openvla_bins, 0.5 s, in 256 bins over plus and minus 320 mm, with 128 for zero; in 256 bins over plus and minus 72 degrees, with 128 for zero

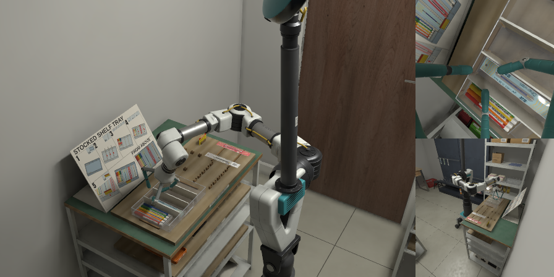R -229 236 2119, -37 60 71, 76 64 -14, 48, tips 0 -30 168, 26 16 167, -26 16 167. Base. Camera 1491, 0 -81 -59

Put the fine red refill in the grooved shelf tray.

136 118 133 127 129 126 64 128 129 128 128 127 128 129 127 128 128 128 128
